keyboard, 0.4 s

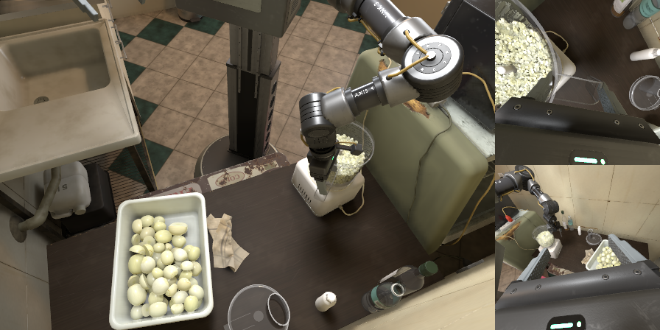R -270 394 657, 67 39 -63, -65 -11 -76, 110. L 261 796 463, 31 94 -14, -46 2 -89, 80. Camera 1056, 2 84 54, 100 -3 0

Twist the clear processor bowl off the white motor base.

L> r61 x10
